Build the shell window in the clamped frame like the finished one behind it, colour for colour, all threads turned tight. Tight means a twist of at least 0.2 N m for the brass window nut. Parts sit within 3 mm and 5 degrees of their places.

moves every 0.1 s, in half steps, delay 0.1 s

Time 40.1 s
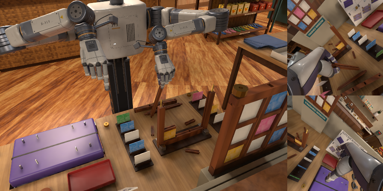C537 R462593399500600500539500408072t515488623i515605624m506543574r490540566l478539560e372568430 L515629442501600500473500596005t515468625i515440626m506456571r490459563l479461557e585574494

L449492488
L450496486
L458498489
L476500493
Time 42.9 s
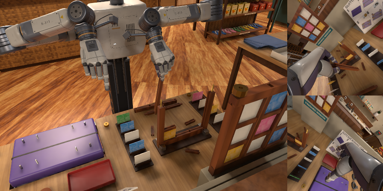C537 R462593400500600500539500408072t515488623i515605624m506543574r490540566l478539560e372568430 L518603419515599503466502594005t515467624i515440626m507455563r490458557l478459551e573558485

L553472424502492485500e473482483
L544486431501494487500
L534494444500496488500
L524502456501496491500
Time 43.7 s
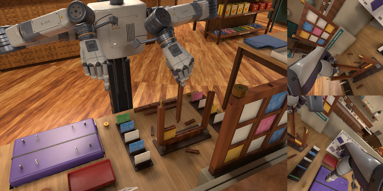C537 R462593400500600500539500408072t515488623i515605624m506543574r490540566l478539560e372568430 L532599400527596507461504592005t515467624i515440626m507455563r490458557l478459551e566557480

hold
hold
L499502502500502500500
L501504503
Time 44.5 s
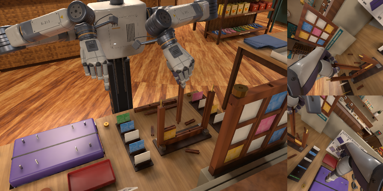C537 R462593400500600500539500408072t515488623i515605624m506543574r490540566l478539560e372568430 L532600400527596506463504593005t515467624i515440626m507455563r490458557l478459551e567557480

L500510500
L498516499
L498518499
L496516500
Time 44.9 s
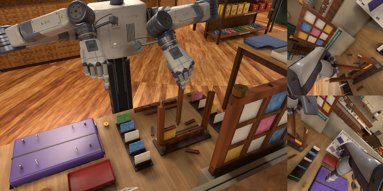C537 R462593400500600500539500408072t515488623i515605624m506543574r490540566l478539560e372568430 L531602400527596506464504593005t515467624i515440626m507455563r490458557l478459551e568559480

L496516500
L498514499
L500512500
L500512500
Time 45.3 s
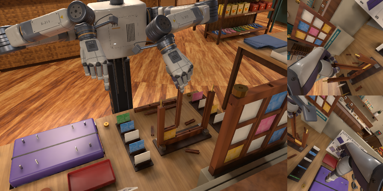C537 R462593400500600500539500408072t515488623i515605624m506543574r490540566l478539560e372568430 L531605399527596506464504593005t515467624i515440626m507455563r490458557l478459551e568560480

L500508500
hold
hold
L500516500500498500500e498500499
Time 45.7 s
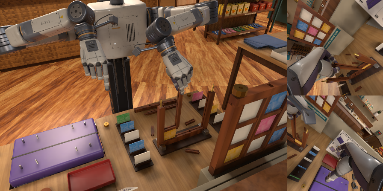C537 R462593400500600500539500408072t515488623i515605624m506543574r490540566l478539560e372568430 L531606399527596506464504593005t515467624i515440626m507455563r490458557l478459551e568561480

L500534500
L500546500500498500500
L500542500501498498500
L500532500
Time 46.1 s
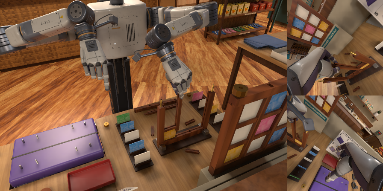C537 R462593400500600500539500408072t515488623i515605624m506543574r490540566l478539560e372568430 L531613399527596506463504593005t515467624i515440626m507455563r490458557l478459551e568563479

L498524499
hold
L500506500
L500500500
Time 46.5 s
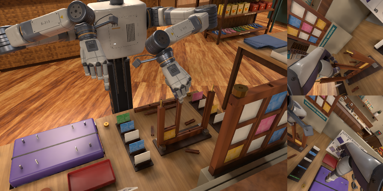C537 R462593400500600500539500408072t515488623i515605624m506543574r490540566l478539560e372568430 L531616399527596507463504593005t515467624i515440626m507455563r490458557l478459551e568565478

hold
hold
L500506500
L500512500
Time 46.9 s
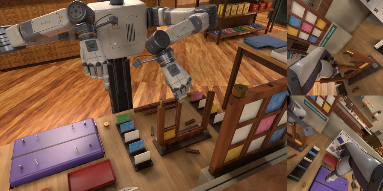C537 R462593400500600500539500408072t515488623i515605624m506543574r490540566l478539560e372568430 L531617399527596507463504593005t515467624i515440626m507455563r490458557l478459551e568565478

L500516500
L500514500
L500514500
L500514500
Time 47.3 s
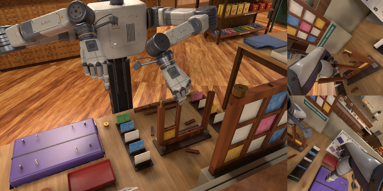C537 R462593400500600500539500408072t515488623i515605624m506543574r490540566l478539560e372568430 L531620399527596507463504593005t515467624i515440626m507455563r490458557l478459551e568567478

L500512500
L500508500
hold
hold
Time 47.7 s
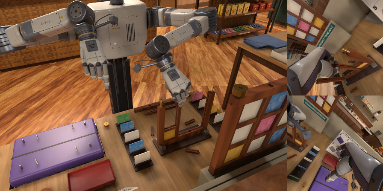C537 R462593400500600500539500408072t515488623i515605624m506543574r490540566l478539560e372568430 L531621399527596507463504593005t515467624i515440626m507455563r490458557l478459551e568568478

hold
Lt501496499i501505499
Lt499500500i500501500
Lt500502500i500498500
Lt500504500i499496500
Lt500506500i499493499m500500502r500500502l500501501
Lm500503504r500501504l500501504
Lt500502500i500497500m500501504l500501503
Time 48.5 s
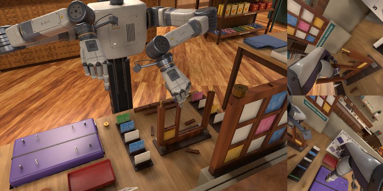C537 R462593400500600500539500408072t515488623i515605624m506543574r490540566l478539560e372568430 L531621399527596507463504593012t515472625i515435626m507455564r490458557l478459552e568568478

Lm500501507r501503504l501501505
R494500475500492500500 L499490502i500501500r501502504l501500503
R483500431500476500500 L499470502t500499500m500499504l500500503
R473500395500464500500 L501450503m500500502r500500502l500500502e500470507
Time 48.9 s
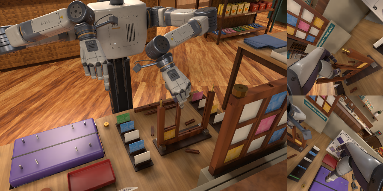C537 R461593397500600500542500409072t515488623i515605624m506543574r490540566l478539560e371569431 L531620400527596507463504593013t515473625i515433626m507456571r491461563l478460557e568567478

R467500377498458499500 L502438504m500500502r500500502e501464510
R466500374498456499500 L507454527499502502500r499499502l501501502e519468523
R469500378498456499500 L516486563500504504500m499500502e546490540
R476500404498466499500 L518524590500504504500e564506553
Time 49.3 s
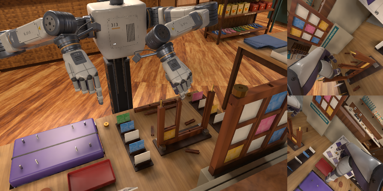C537 R455593374500600501565501424072t515488623i515605624m506543574r490540566l478539560e373572430 L531611403527596506464505593012t515472625i515434626m507456573r490460565l478461559e572561483

R491500450498482499500 L513552594499504506500
L504572586500504504500
L497584575501504505500
L495574555501504505500
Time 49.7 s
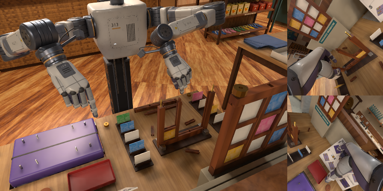C537 R453593364500600500574500432072t515488623i515605624m506543574r490540566l478539560e375573428 L533621420524597504466505594012t515472625i515434626m506456574r490460566l479461560e582568491

R498500499 L498542527
R501500498
L498500499
hold
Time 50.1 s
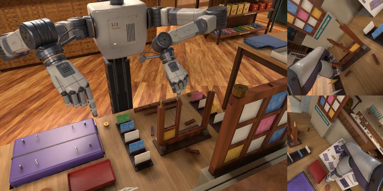C537 R453593364500600500573500432072t515488623i515605624m506543574r490540566l478539560e375573428 L533629425522598504467503594012t515472625i515434626m506456574r490460566l479461560e584571492

hold
hold
B500500505
B500500518
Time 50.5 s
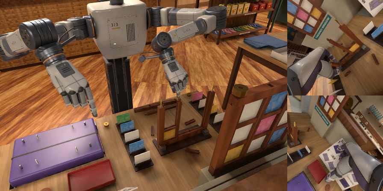C537 R453593364500600500573500432072t515488623i515605624m506543574r490540566l478539560e375573428 L533628425522597504467503594012t515472625i515434626m506456574r490460566l479461560e584571493

B500500537
B500499553
B500499562
B500499562
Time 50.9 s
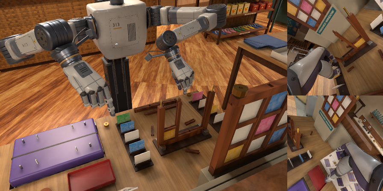C537 R473593364500600500581500441072t515488623i515605624m506543574r490540566l478539560e391573418 L545628434521597507457503590012t515472625i515434626m506456574r490460566l479461560e589571509

B500500555
B500500541
B500500522
hold
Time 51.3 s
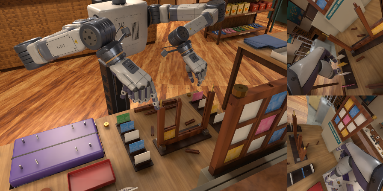C537 R498593368500600500588500453072t515488623i515605624m506543574r490540566l478539560e407573410 L560628447520598509444503583012t515472625i515434626m506456574r490460566l479461560e592571526

hold
hold
R500500500500498500500
hold
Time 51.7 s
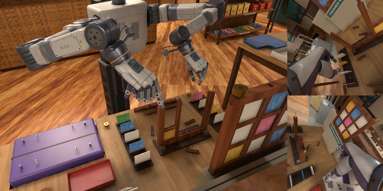C537 R498593368500600500588500453072t515488623i515605624m506543574r490540566l478539560e406573410 L559628447520597510444503583012t515472625i515434626m506456574r490460566l479461560e592571525

hold
hold
L500500500
hold
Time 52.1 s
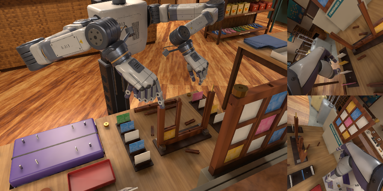C537 R499593368500600500589500454072t515488623i515605624m506543574r490540566l478539560e406573410 L560628448520597510444503583012t515472625i515434626m506456574r490460566l479461560e592571525

hold
L521532510496506507500t500497500i500503500
L543564519494514514500t500496499i500504499
L559586529494518520500t500492498i501509498m500500497r500500498l500500498
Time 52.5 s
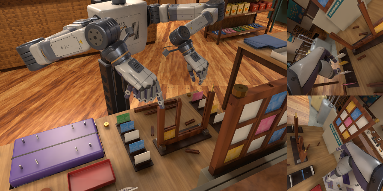C537 R498593368500600500589500454072t515488623i515605624m506543574r490540566l478539560e406573410 L562632448518598508446503584011t515471625i515435626m506456574r490460566l479461560e595575531

L562584529491520520500t500498499i500503499m501500500r501500500l501500500
L559584529491518520500t501495499i501505499m500500499r500500499l500500499e522542592
L555580525493518518500t501495499i501505499m500500497r500500497l501500497
L539558518496514513500t500502501i500499501m500500501r500500501l500500501
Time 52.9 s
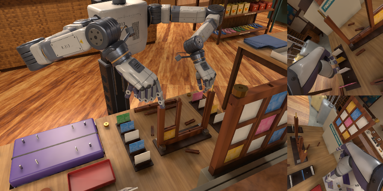C537 R499593368500600500589500454072t515488623i515605624m506543574r490540566l478539560e406573410 L573648454505600502457501590002t515466623i516441624m506457573r490460565l479461559e599584549

L525536512497508508500t500498500i500502500m501500500r500499500l501500500
L510514504t499505502i499495502m500500502r500500502l500500502
Li499497501m500500502r500500501l500500501
hold
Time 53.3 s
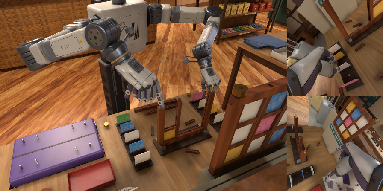C537 R499593368500600500589500454072t515488623i515605624m506543574r490540566l478539560e406573410 L577655456500600500462500592003t515466624i516441625m507457573r490460565l479461559e600586553

Lt500501500r500500501
hold
L500510500501500501500
L499528499
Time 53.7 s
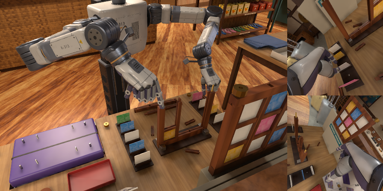C537 R498593368500600500589500454072t515488623i515605624m506543574r490540566l478539560e406573410 L577655456500600500462500592006t515468624i515438626m507457574r490460566l479461559e600586553

L499538499
L499532499
L501520499t500495500i501506500
L500510500
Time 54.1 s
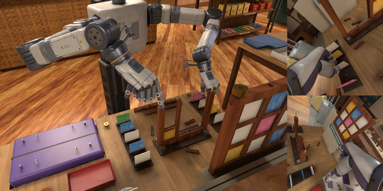C537 R499593368500600500589500454072t515488623i515605624m506543574r490540566l478539560e406573410 L577661455500600501462499592006t515468624i515438626m507457574r490460566l479461559e599589552

L500504500t500495500i501506500
Lt500495500i501506500
Lt500495500i501506500
Lt500495500
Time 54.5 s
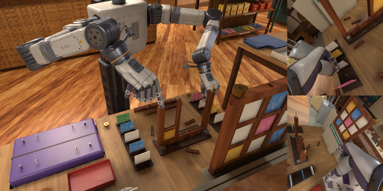C537 R498593368500600500589500454072t515488623i515605624m506543574r490540566l478539560e406573410 L577662455500600500462500592000t515462625i516445626m507457574r490460566l479461559e599589552

Lt500498499i500504499
L500496500t501494497i501508497m500500498r500500499l500500499
L500478500t501490496i502512496m500500497r500500497l501500497
L497456497t501488495i502512495
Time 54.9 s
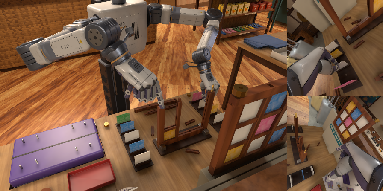C537 R499593368500600500589500454072t515488623i515605624m506543574r490540566l478539560e406573410 L577661455500600500462499592000t515461624i517448626m507457574r490460566l479461559e599589552

L483432477t501488496m500500497r500500497e500462480
L468420456497498500500m500500497r500500497l501500497
L455416435496496499500m500500497
L452420430496496499500m500500497r500500497
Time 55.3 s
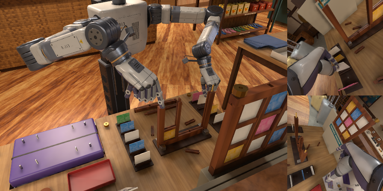C537 R499593368500600500589500454072t515488623i515605624m506543574r490540566l478539560e406573410 L573648450500600499461501592000t515460624i517448625m507457570r490460562l479461555e599582545

L450420428497496497500i502512496m500500497r500500497l500500498
L453420431496494499500
L450418431494494497500m500500497r500499497l500499498e470458423
L450418431494496497500e467454429
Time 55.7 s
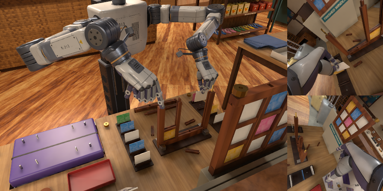C537 R499593368500600500589500454072t515488623i515605624m506543574r490540566l478539560e406573410 L564633436501600496458504591000t514460624i517448626m507457566r491460559l479461553e594576531

L450418431494496497500
L452418430494494497500t502489496m500499498r499499499l500499499
L453418428494494497500
L452420430494496497500
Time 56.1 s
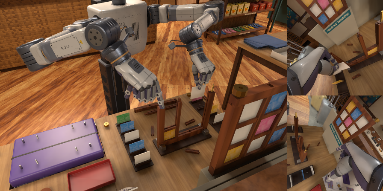C537 R498593368500600500589500454072t515488623i515605624m506543574r490540566l478539560e406573410 L554617422503600493455508589000t514460624i517448626m507456564r490459557l479459552e586568516

L449424430494496497500m500499499r500498499l500499499e443458435
L448428431494496497500e439460437
L457446444496496499500e449470450
L471466461
